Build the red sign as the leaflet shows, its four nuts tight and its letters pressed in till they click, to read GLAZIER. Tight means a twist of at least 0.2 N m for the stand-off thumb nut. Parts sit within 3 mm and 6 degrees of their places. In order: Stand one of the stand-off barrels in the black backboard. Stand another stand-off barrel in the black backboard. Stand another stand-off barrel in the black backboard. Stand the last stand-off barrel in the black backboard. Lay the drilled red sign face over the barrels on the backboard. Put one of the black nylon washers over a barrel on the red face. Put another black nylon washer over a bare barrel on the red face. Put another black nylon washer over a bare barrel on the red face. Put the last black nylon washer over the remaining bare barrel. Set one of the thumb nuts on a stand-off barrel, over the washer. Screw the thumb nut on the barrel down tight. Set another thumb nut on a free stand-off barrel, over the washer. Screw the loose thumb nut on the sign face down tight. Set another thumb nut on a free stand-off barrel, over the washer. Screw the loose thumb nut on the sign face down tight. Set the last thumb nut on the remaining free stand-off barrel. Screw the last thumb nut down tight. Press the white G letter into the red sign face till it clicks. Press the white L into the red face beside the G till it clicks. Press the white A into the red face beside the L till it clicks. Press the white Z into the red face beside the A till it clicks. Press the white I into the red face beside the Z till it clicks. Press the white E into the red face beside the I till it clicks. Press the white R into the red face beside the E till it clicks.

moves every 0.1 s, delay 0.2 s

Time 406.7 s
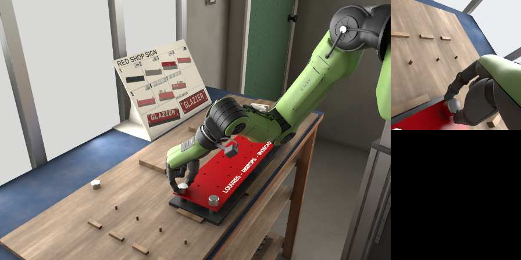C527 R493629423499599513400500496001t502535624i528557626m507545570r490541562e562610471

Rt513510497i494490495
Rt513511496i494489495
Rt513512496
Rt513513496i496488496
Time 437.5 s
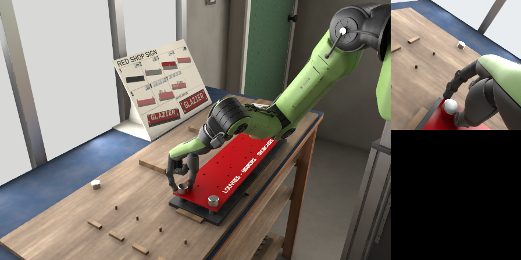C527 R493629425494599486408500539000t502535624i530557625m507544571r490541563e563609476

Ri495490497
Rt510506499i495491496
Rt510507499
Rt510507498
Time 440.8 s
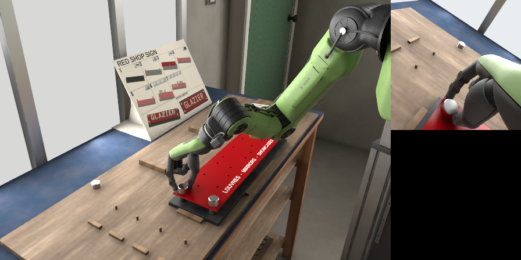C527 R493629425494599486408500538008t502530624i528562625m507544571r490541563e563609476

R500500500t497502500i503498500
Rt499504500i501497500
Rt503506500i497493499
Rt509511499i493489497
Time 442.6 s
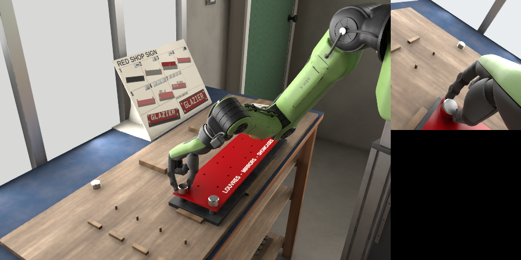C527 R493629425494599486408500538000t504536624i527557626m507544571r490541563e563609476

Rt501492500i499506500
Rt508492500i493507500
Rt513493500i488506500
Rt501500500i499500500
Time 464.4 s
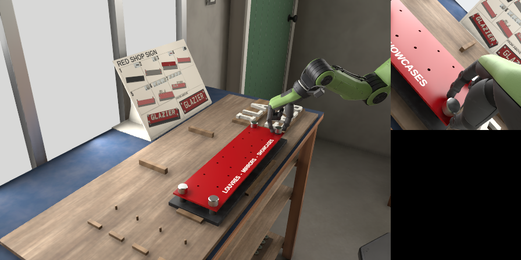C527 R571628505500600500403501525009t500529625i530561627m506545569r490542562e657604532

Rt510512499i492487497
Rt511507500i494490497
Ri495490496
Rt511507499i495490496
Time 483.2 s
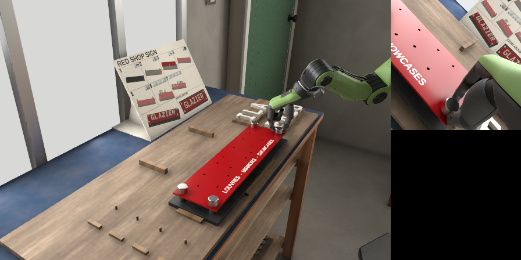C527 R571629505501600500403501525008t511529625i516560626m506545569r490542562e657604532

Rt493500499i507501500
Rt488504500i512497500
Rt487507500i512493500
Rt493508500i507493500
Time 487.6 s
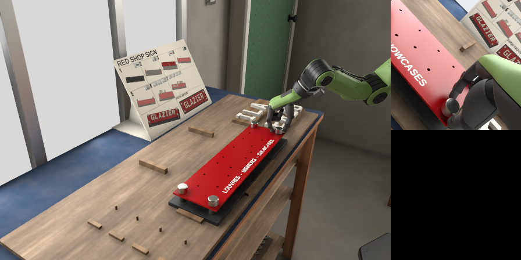C527 R571629505500600500403501525014t506526625i524564626m506545569r490542562e657604532

Rt509512499i494487497
Rt510512498i493487496
Rt510506500i494490497
Rt510506499i494491496
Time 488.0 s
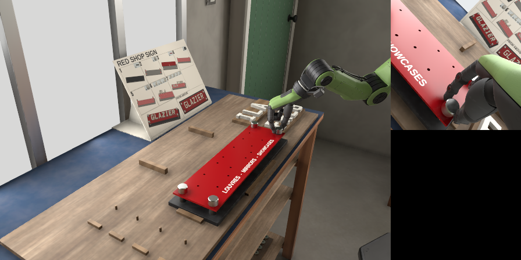C527 R571629505500600500403501525000t502536625i528557626m506545569r490542562e657604532

Rt511506499
Rt511508498i494490496
Rt512509497
Rt512510497i495490496
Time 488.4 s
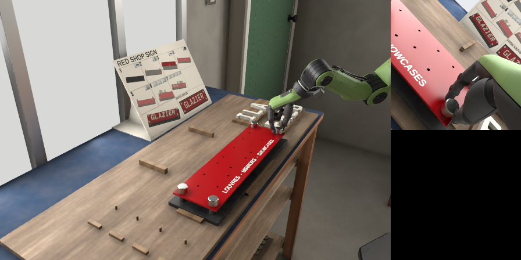C527 R571629505500600500403500525004t505533625i525558626m506545569r490542562e657604532

Ri495489496
Rt510512497
R500500499t509512496i498489496
Rt504497500i499504500
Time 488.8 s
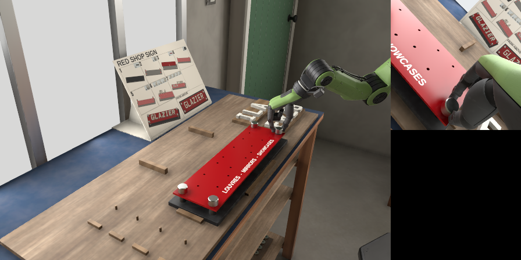C527 R571629505500600500403500525007t510530625i517560626m506545569r490542562e657604532

Rt503494500i500507500
Rt501495500i501506500
Rt495498500i506503500
Rt489503500i511498500
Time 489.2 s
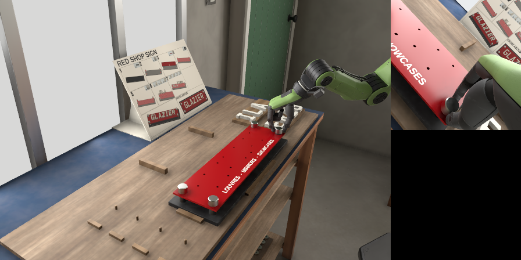C527 R571629505501600500403501525014t513526625i516564626m506545569r490542562e657604532

Rt487507500i513494500
Rt491508500i508493500
Rt499509499i501491499
Rt507512499i495489498
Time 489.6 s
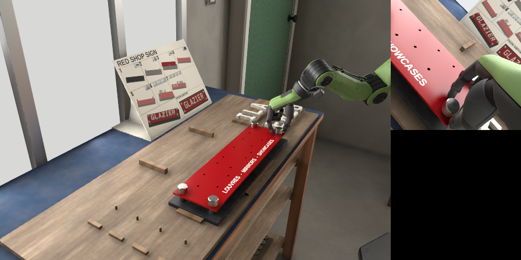C527 R571629505501600500403501525010t501529625i529562626m506545569r490542562e657604532

Rt510512498i493487496
Rt510506500i494490497
Rt511506500
Rt511506499i495491496
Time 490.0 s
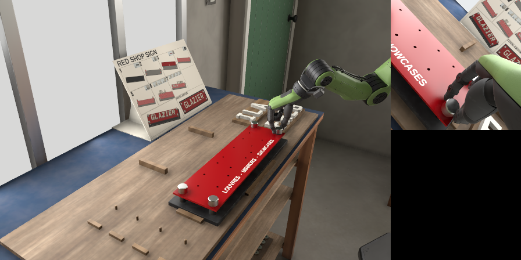C527 R571629505500600500403500525000t502536624i527557626m506545569r490542562e657604532

Rt511507498i495490496
Rt511508497i494490495
Rt511509497
Rt511510497i495489496
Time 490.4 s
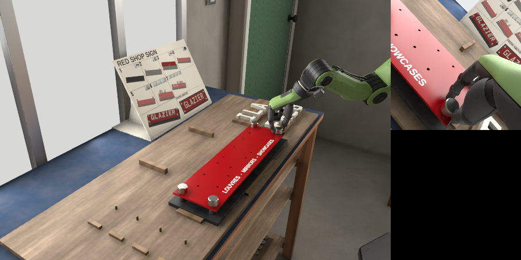C527 R571629505500600500403500525004t505534625i524559626m506545569r490542562e657604532

Rt511511497
Ri498489497
Rt505498500i498503500
Rt504495500i499506500
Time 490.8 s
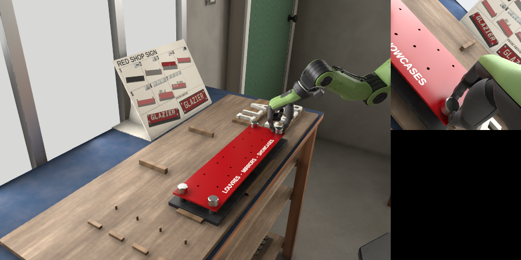C527 R571629505501600500403501525007t511530625i517560626m506545569r490542562e657604532

Rt503495500i500506500
Rt498497500i504504500
Rt491501500i509499500
Rt486506500i512495500
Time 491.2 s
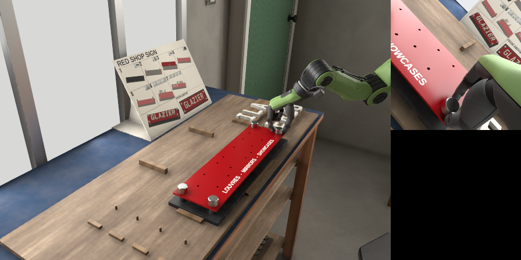C527 R571629505500600500403501525014t514526625i516565626m506545569r490542562e657604532

Rt488508500i511493500
Rt495509500i504492500
Rt504511499i497490498
Rt510512499i493487497
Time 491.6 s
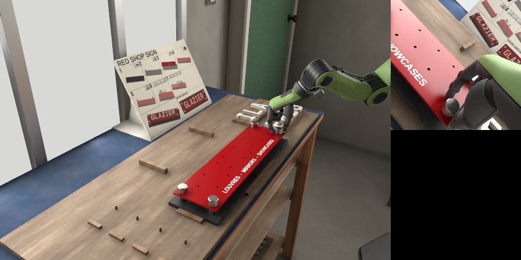C527 R571629505501600500403501525008t499530625i530560626m506545569r490542562e657604532

Rt512507500i494490497
Rt511506500
Rt511506499i495491496
Ri494490496
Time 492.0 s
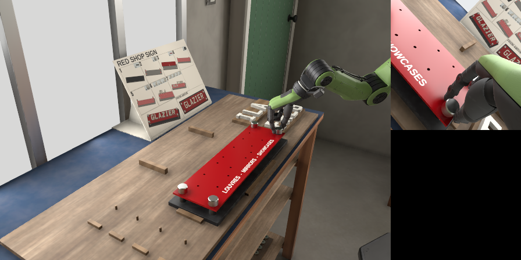C527 R571629505500600500403500525001t503535625i527557627m506545569r490542562e657604532

Rt511508497i494490495
Rt511509497i494490495
Rt511510497i495489496
Rt511511497i496489496
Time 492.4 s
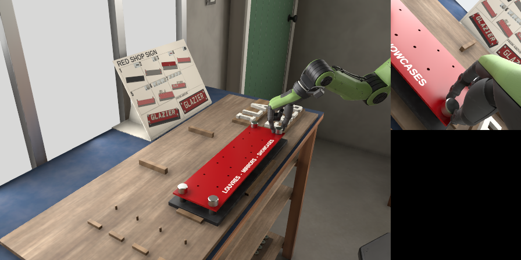C527 R571629505500600500403500525005t506533625i524559627m506545569r490542562e657604532

hold
Rt505498500i497502500
Rt504496500i498505500
Rt504495500i499506500
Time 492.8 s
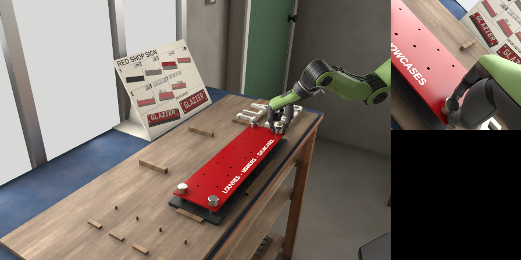C527 R571629505501600500403501525007t510530625i517560626m506545569r490542562e657604532

Rt500497500i502505500
Rt493500500i507501500
Rt488504500i512497500
Rt487507500i512493500
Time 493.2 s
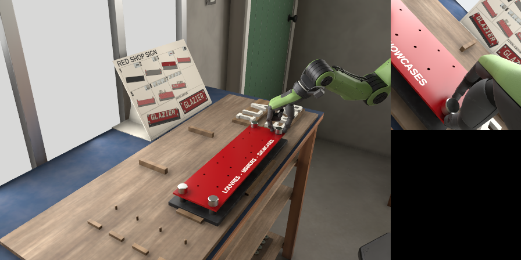C527 R571629505500600500403500525016t513525625i517566626m506545569r490542562e657604532

Rt493508500i508493500
Rt501510499i500491499
Rt508512499i494488497
Rt510512498i493487496
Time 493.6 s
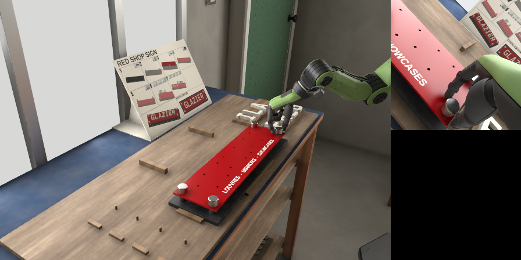C527 R571629505500600500403501525007t499530625i530560626m506545569r490542562e657604532

Rt510506500i494490497
Rt511506499
Ri494491496
Rt511507498i494490496
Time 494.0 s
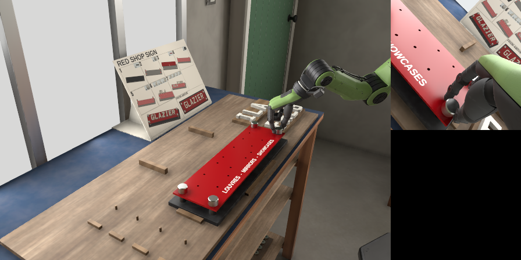C527 R571629505500600500403500525001t503535625i527558627m506545569r490542562e657604532

Rt511508497i494490495
Rt511509497i495490496
Rt511511497i496489496
Ri497489496
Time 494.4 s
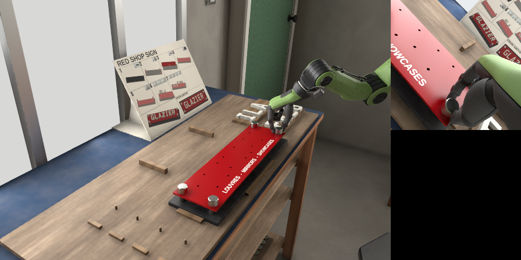C527 R571629505500600500403500525006t507532625i521559626m506545569r490542562e657604532

Rt509512496
Rt504497500i498503500
Rt503495500i499506500
Rt502495500i501506500
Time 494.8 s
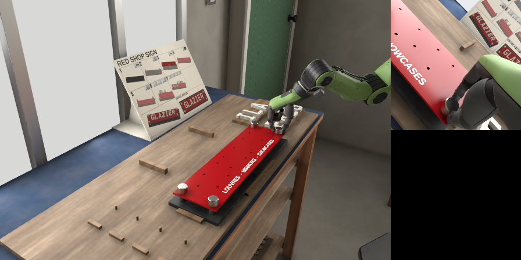C527 R571629505501600500403501525008t511530625i516560626m506545569r490542562e657604532

Rt496498500i505504500
Rt490502500i510499500
Rt487506500i513495500
Rt490508500i510493500
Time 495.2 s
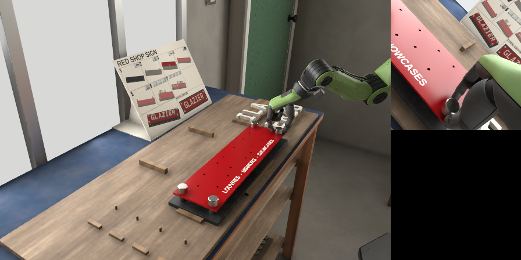C527 R571629505500600500403500525016t513525625i517565626m506545569r490542562e657604532

Rt497509500i503492500
Rt506511499i496489498
Rt510513498i493487496
Rt511507500i494490497
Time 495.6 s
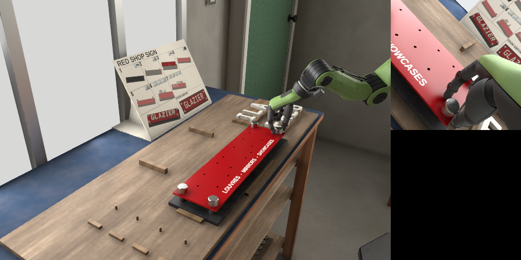C527 R571629505500600500403501525003t500534625i530558626m506545569r490542562e657604532

Rt510506500
Rt510506499i494491496
Rt511507498i494490496
Rt511508497i494490495
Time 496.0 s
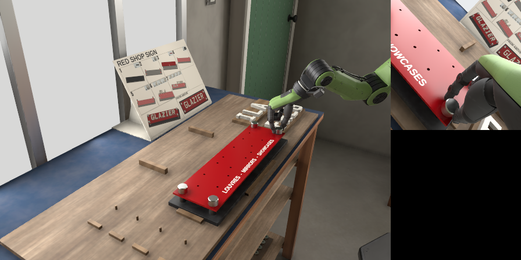C527 R571629505500600500403500525002t503535625i527558627m506545569r490542562e657604532

Rt512509497i495490496
Ri495490496
Rt511511497i496489496
hold
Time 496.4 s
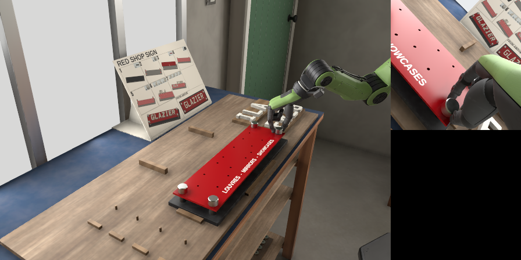C527 R571629505500600500403500525006t508531625i521560626m506545569r490542562e657604532

Rt505498500i498502500
Rt504496500i499506500
Rt503495500i499507500
Rt499497500i503504500
